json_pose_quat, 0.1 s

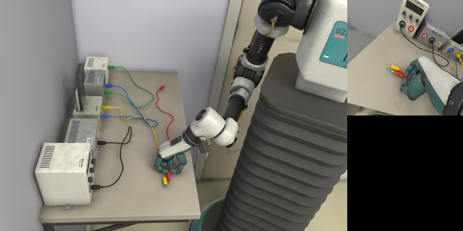R 276 -340 -5, 19 8 -98, 40 -91 0, 0, tips 18 37 106, 19 55 107, 6 43 73, -10 40 65, -21 39 59. Base. Camera 869 -117 786, -71 -27 -65, -43 90 9
{"arm": {"position": [0.276, -0.340, -0.005], "rotation": [0.021, -0.973, -0.206, -0.103], "gripper": 0.000, "thumb": [0.018, 0.037, 0.106], "index": [0.019, 0.055, 0.107], "middle": [0.006, 0.043, 0.073], "ring": [-0.010, 0.040, 0.065], "little": [-0.021, 0.039, 0.059]}, "base": [0.000, 0.000, 0.000]}

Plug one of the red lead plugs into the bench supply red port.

{"arm": {"position": [0.275, -0.340, -0.005], "rotation": [0.022, -0.973, -0.205, -0.101], "thumb": [0.018, 0.045, 0.102], "index": [0.020, 0.047, 0.103], "middle": [0.006, 0.043, 0.070], "ring": [-0.010, 0.040, 0.062], "little": [-0.020, 0.039, 0.056]}}
